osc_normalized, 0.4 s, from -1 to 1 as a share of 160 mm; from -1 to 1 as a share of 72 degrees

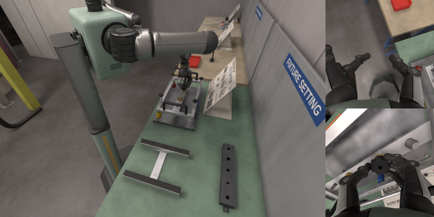R 516 -92 139, 3 -2 -100, 98 18 2, 40, tips 0 -28 145, 23 18 145, 0 30 147, -23 20 145. L 527 337 243, 57 14 -81, 26 -96 2, 44, tips 0 31 145, 23 -102 129, 0 -30 147, -23 -100 132. Base. Camera -150 -821 772, 41 63 -66, 83 -56 -2

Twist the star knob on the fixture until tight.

[-0.001, 0.000, -0.004, 0.000, -0.001, -0.106, 0.28, 0.000, -0.032, 0.000, 0.000, 0.035, 0.000, 0.000, 0.034, 0.001, 0.000, 0.033, 0.002, 0.000, 0.000, 0.000, 0.000, 0.000, 0.000, 0.31, 0.000, 0.000, 0.000, 0.000, 0.000, 0.000, 0.000, 0.000, 0.000, 0.000, 0.000, 0.000, 0.000, 0.000, 0.000]
